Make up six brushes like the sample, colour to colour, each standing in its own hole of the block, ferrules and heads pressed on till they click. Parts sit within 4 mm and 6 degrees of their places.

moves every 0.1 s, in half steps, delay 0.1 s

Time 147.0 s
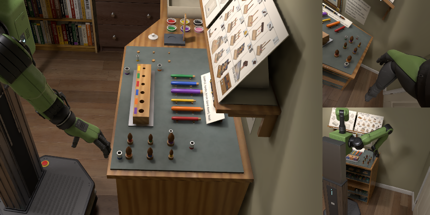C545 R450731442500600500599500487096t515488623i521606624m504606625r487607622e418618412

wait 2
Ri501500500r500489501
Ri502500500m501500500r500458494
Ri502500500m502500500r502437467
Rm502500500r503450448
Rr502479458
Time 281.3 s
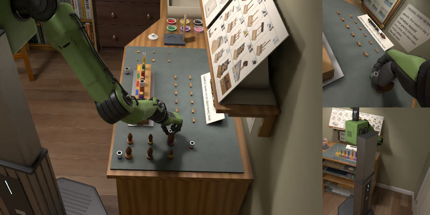C545 R520774501500600500587500549009t516534624i524558625m506557625r490541561e473678439

R500472504
R497448516500502498500m500496498r500501497
R490438543500502496500
R483440573501498494500
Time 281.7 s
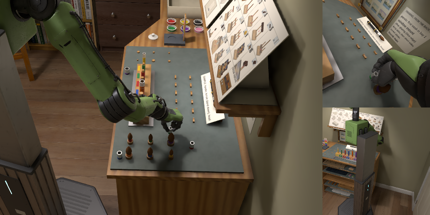C545 R520767503501600500588499548009t516534624i524558625m506557625r490542557e477673437

R479446594503496492500
R477454600503494492500
R474460602501492494500
R472460602501492494500
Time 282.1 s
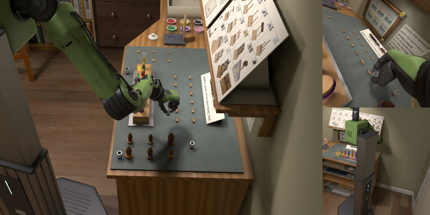C545 R516756523506600501586494551009t516534624i524558625m506557625r490542556e476679445

R468460602502490496500
R467460599502490498500
R463460597500490500500
R461460597500488500500
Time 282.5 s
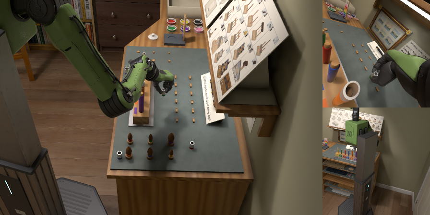C545 R510748544508600502582492556009t516534624i524558625m506557625r490542556e470690459

R457460596500486502500
R453460592500486504500
R447462591501486506500
R445466591501484506500
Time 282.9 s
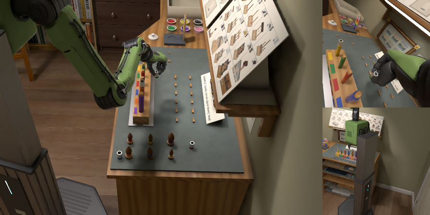C545 R501739564507600503576493564009t516534624i524558625m506557625r490542556e463697476

R444478587499482508500
R444490579499482508500
R459506554499486506500
R477518528500492504500
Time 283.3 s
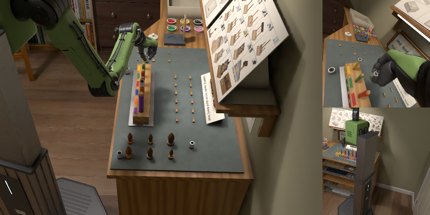C545 R490735582501600503568497573009t516534624i524558625m506557625r490542556e455700492

R491520509
R498512502
hold
R498502500
